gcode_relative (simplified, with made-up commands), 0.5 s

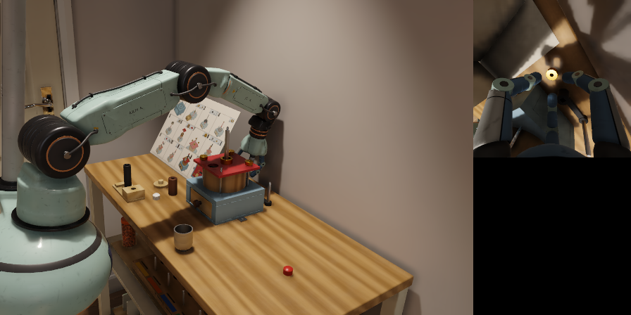R 624 151 53, -12 17 -98, 39 -90 -21, 39, tips 0 -28 146, 24 14 146, -24 14 146. Base. Camera -203 -941 641, 54 76 -36, 82 -57 5

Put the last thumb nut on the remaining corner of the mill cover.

G91 G1 X-4.0 Y5.4 Z-32.9
